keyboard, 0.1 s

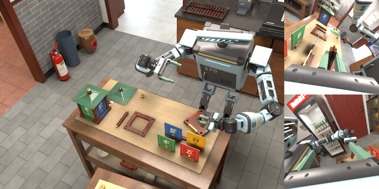R 101 1130 1250, 89 18 -41, -45 28 -85, 110. L 235 1375 1083, -72 37 58, 48 -35 81, 19. Base. Camera 1609, -6 72 69, 100 9 0

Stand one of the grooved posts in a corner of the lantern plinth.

L> a9 f1 w5 k1 e3 j3 x19
